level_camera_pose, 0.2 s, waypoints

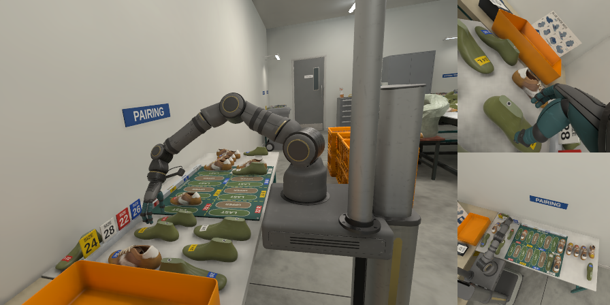R -285 384 724, 0 100 0, -33 0 -94, 58, tips 12 4 105, 18 75 106, 3 75 106. Base. Camera 464, -2 24 97, 100 9 0
R429596431500600500467500406058t500500500i500500500m500500500 B500500500

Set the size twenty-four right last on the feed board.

R429597431500600500467500405058m500499500
